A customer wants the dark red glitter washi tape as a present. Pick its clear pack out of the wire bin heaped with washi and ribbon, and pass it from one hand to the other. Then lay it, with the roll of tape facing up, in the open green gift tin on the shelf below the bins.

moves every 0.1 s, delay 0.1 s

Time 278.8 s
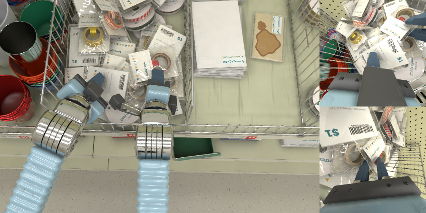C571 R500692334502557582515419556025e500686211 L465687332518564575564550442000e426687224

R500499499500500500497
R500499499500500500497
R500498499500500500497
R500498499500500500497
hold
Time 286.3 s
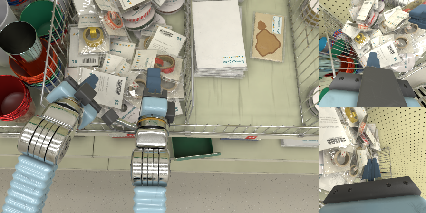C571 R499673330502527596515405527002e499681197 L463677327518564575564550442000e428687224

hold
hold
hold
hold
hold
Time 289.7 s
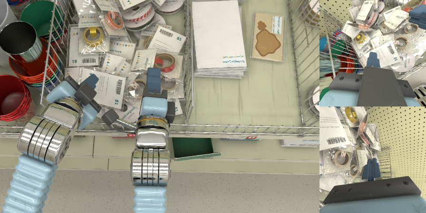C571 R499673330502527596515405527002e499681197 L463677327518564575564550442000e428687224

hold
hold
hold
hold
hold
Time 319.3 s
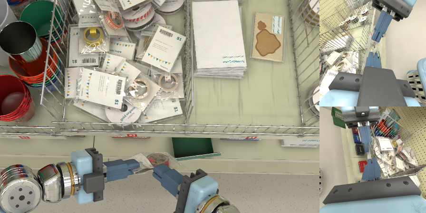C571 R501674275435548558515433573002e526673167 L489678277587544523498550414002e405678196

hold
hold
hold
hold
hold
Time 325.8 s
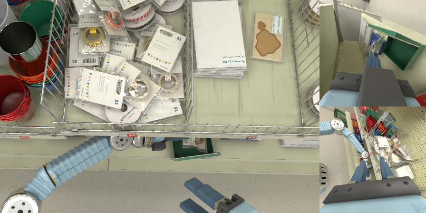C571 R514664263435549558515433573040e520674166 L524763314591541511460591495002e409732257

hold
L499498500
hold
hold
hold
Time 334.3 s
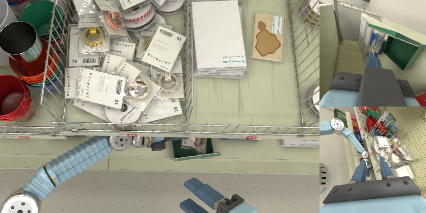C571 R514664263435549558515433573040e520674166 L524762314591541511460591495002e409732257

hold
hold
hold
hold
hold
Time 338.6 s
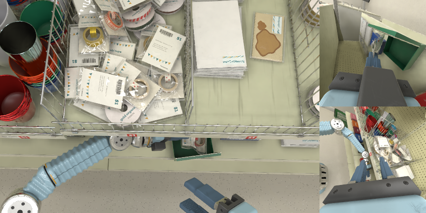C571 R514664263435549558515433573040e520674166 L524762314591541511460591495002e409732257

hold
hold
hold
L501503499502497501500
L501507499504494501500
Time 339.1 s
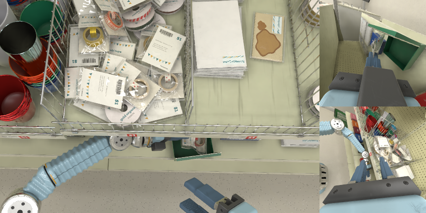C571 R514664263435549558515433573040e520674166 L524763314590541513459591495002e409732257

L502511498505491502500
L502515498504490502500
L504518498503493503500
R500499499 L504522500501496504500
L504524500500499504500
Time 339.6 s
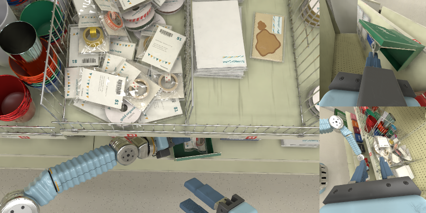C571 R514664263435549558515433573040e520674166 L526773314586544527456590495002e411727255

L503524499500500505500
L500520500500500506500
L497516499499500508500
L494514499499500509500
L493511498499500509500
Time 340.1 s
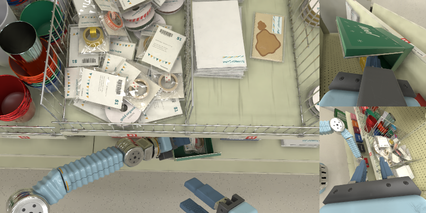C571 R515664263435549558515433573040e520674166 L526784313580554526445584494002e416725255

L493511499499500509500
L493511499499500509500
L495509499499499507500
L496506499499499506500
L497503499
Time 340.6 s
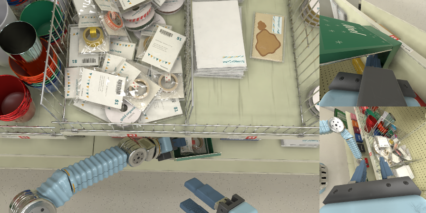C571 R515664263435549558515433573040e520674166 L523790313572565526435575492002e422720254

hold
hold
hold
hold
hold
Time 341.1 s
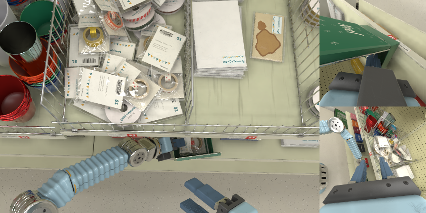C571 R515664263435549558515433573040e520674166 L522790313571566525434575492002e422720253

hold
hold
hold
hold
hold
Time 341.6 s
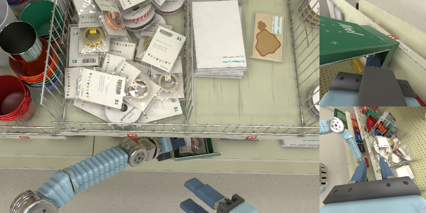C571 R515664263435549558515433573040e520674166 L522790313571566526434575492002e422720253

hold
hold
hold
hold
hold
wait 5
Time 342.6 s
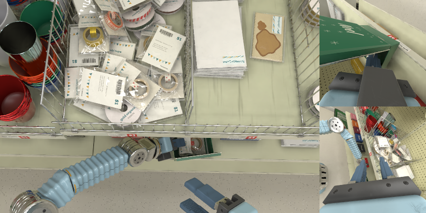C571 R515664263435549558515433573040e520674166 L522790313571566526434575492002e422720253

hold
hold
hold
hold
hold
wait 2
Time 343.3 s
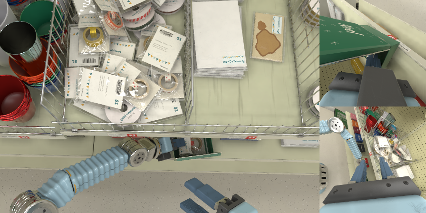C571 R515664263435549558515433573040e520674166 L522790313571566526434575492002e422720253

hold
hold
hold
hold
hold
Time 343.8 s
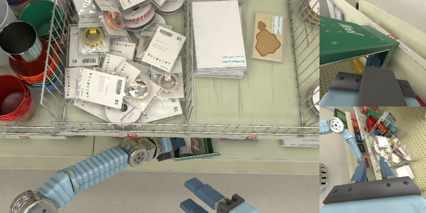C571 R515664263435549558515433573040e520674166 L522790313571566526434575492002e422720253

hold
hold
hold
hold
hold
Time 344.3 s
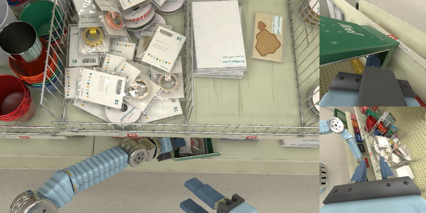C571 R515664263435549558515433573040e520674166 L522790313571566526434575492002e422720253

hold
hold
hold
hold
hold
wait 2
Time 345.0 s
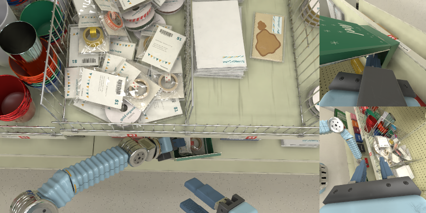C571 R515664263435549558515433573040e520674166 L522790313571566526434575492002e422720253

L502496500500500501507
L504493500500500502524
L506492500499500502500
L507492500499501503527
L506492500499500504500
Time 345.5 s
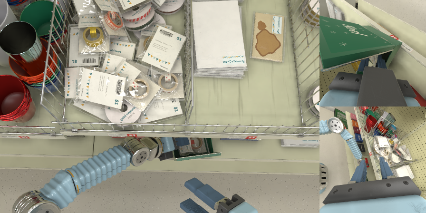C571 R515664263435549558515433573040e520674166 L524788313569568525432573491033e426719253

L504493499499500505510
L500494499498500505500
L496494498498500505500
L490491496e501489493
L486488494e492487492
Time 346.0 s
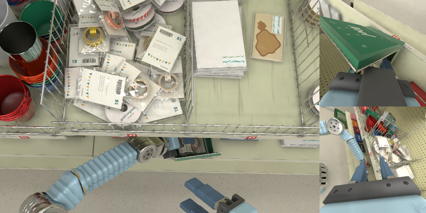C571 R515664263435549558515433573040e520674166 L525785313563574523426567490050e430714250

L481486493500500501500e485488492
L478485491e480488492
L473485489500500500500e475487490
L468485488500500498500e469486487
L463487486500500497500
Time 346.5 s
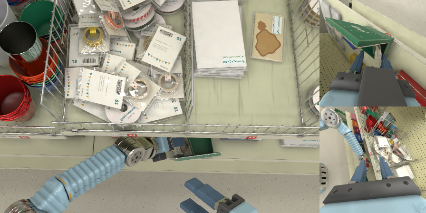C571 R515664263435548558515433573040e520674166 L513778309563574523426566490050e418707244

L461489486501501497500
L464492487501501498500
L472495489
L485497493500500499500
hold
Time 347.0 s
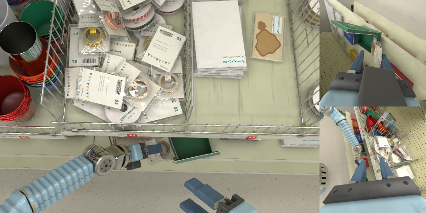C571 R514664263435548558515433573040e520674166 L495774303566571524428569491050e402703237

L500499499
hold
hold
hold
L500499500
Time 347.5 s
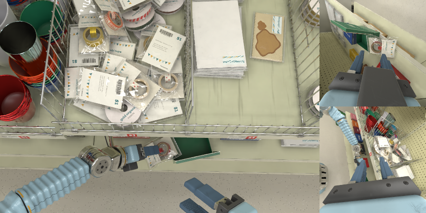C571 R514664263435549558515433573040e520674166 L495774302566571524429570490050e402703237

hold
L500499500
hold
hold
hold
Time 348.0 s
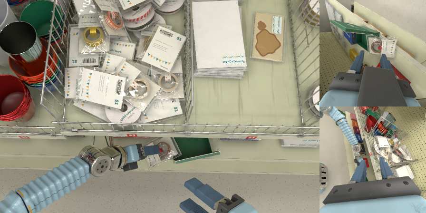C571 R514664263435549558515433573040e520674166 L495775303566571524429570490050e402703238

hold
L496505495499499494504
L491513490498498488510
L487519488497497483500
L488521487496497481500
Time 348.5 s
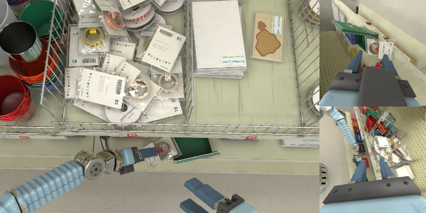C571 R514664263435549558515433573040e520674166 L492780299575561524440579487060e391712239

L490523490497497482500
L494524492497497484500e461565507
L498521495498497487500e472559505
L499515497499498490500
L500508497
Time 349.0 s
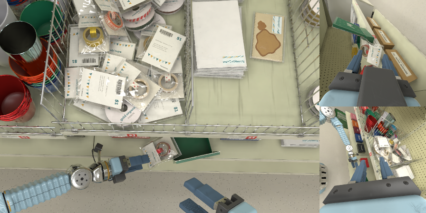C571 R514664263435549558515433573040e520674166 L489792296588541526464591480060e373741242

hold
hold
L501499500499500500500
hold
L500498499
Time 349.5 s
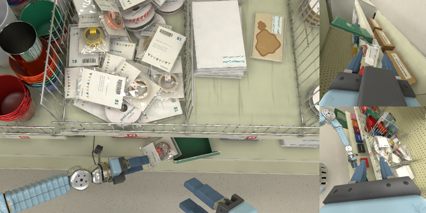C571 R514664263435549558515433573040e520674166 L489793296588540525465591479060e373742242

hold
hold
L506502502
L512505503
L514506503500500499500
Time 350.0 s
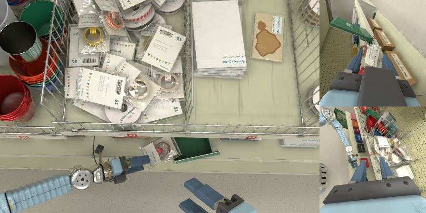C571 R514664263435549558515433573040e520674166 L491794296588540525465591479060e375743244

L514505503
L514505504
L513504503
L508502502
hold
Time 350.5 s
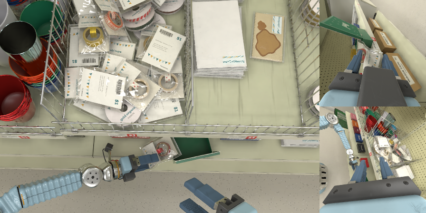C571 R514664263435549558515433573040e520674166 L498797298589539525466592479060e380746248

hold
hold
L499497499500500500497
L498494498
L498492498501500500497
L498491498
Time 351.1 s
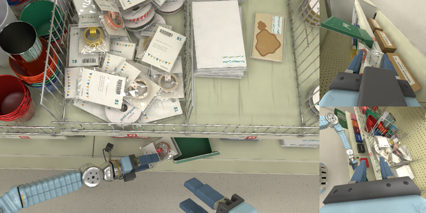C571 R514664263435549558515433573040e520674166 L497795298589539525466592479055e379745248

L498489498500500500497
L498487498
L499486498500500500497
L499486498
L499486499500500500497
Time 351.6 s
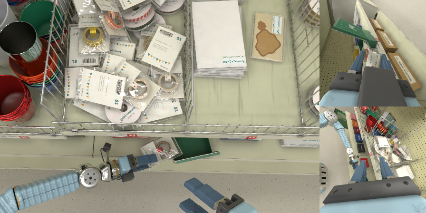C571 R514664263435549558515433573040e520674166 L496789297589539526466592480049e378740246

L499488499
L499492499500500500497
hold
L500498500500500500497
hold
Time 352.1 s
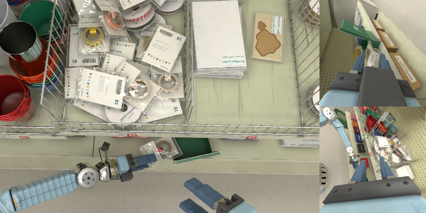C571 R514664263435549558515433573040e520674166 L496786297588539525466592479040e378738245

L501499499500500500497
hold
L500499499500500500497
hold
L500498500501500500497
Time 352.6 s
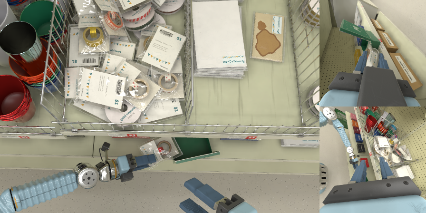C571 R514664263435549558515433573040e520674166 L496787297588539525466592479034e378738245

hold
L500498499500500500497
hold
L500498500500500500497
hold
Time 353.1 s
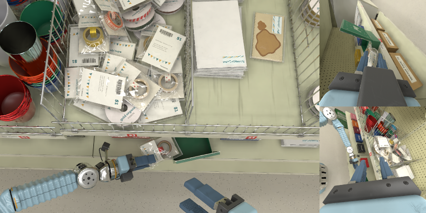C571 R514664263435549558515433573040e520674166 L496786297588539526466592479025e378738245

L500499499500500500497
L500499499
L500499499500500500497
hold
L500498500500500500497
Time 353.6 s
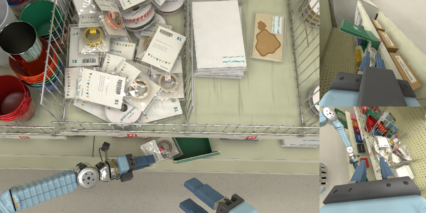C571 R514664263435549558515433573040e520674166 L496786297589539525466592479019e378738245

L500498500
L501498499500500500497
hold
L500499499500500500497
hold
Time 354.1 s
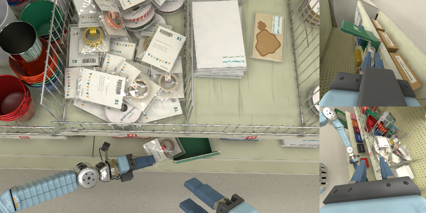C571 R514664263435549558515433573040e520674166 L496786297589539525466592479010e378738245

L500498500501500500497
hold
L500499499500500500497
L500499499
hold
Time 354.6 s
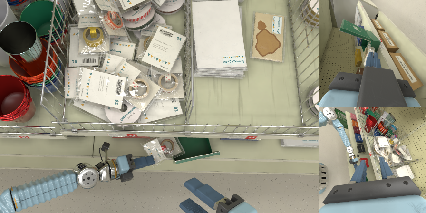C571 R514664263435549558515433573040e520674166 L496786297589539526466592479002e378738245

hold
hold
L500498500500500500507
hold
hold
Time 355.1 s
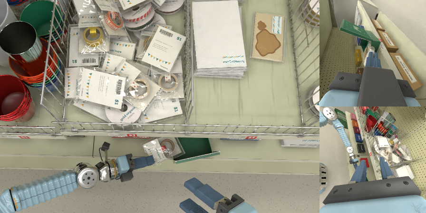C571 R514664263435549558515433573040e520674166 L496786297589539526466592479002e378738245

hold
hold
hold
hold
hold
hold
